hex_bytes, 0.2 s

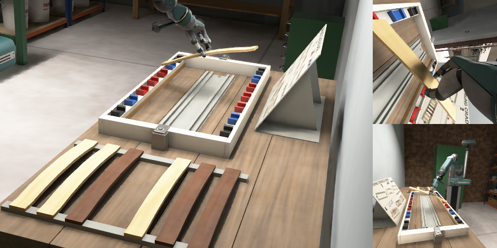R 103 492 1745, 53 81 -24, 43 -2 90, 20, tips 15 23 124, 15 70 125, 6 45 63. Base. Camera 649, 3 40 92, 100 -7 0

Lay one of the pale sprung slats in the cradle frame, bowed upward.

85BA4D7D07A47BF730F45800800800800800800800800800800800800
